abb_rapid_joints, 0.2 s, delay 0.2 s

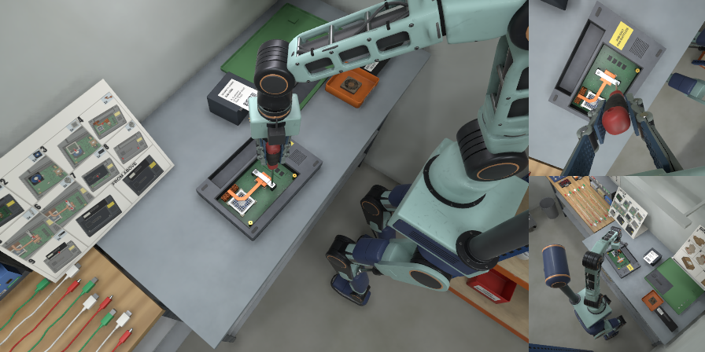R joints -37 16 -4 105 1 60 79, 404 245 191, -1 -1 -100, -73 -68 1, 31. Torso joints 355. Base. Camera 177 574 884, 27 -36 -89, -79 -61 0
MoveAbsJ [-36.6,15.6,-4.0,104.7,1.2,60.3,79.0], vmax, fine, tool0;
g_MoveTo 31.3;
Set_torso [355.4];
Set_base [0.0,0.0,0.0];

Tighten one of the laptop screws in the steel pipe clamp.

MoveAbsJ [-29.5,15.2,4.1,105.4,-1.2,59.9,27.0], vmax, fine, tool0;
g_MoveTo 0.0;
